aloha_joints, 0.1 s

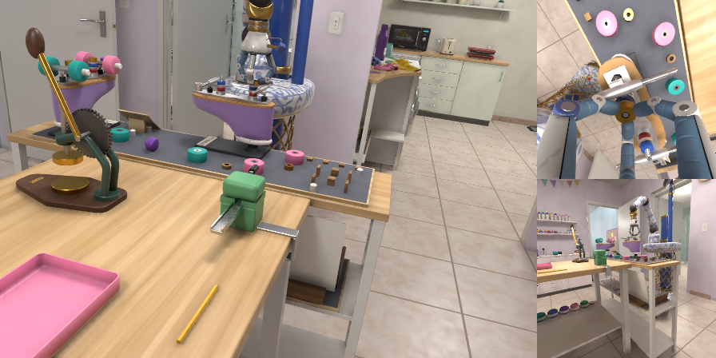R joints 0 21 24 104 -10 56 80, 471 152 1007, 1 1 -100, 63 -78 0, 21, tips 0 -19 132, 15 11 132, -15 11 132. Torso joints 542. Base. Camera 1677 587 1246, -88 -26 -39, -32 94 10
[-0.007, 0.364, 0.423, 1.822, -0.172, 0.981, 1.393, 0.15, 0.000, -0.019, 0.132, 0.015, 0.011, 0.132, -0.015, 0.011, 0.132, 0.542, 0.000, 0.000, 0.000]

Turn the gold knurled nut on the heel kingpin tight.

[-0.017, 0.362, 0.414, 1.824, -0.169, 0.980, 1.437, 0.05, 0.000, -0.003, 0.121, -0.010, 0.004, 0.113, 0.003, -0.011, 0.112, 0.542, 0.000, 0.000, 0.000]
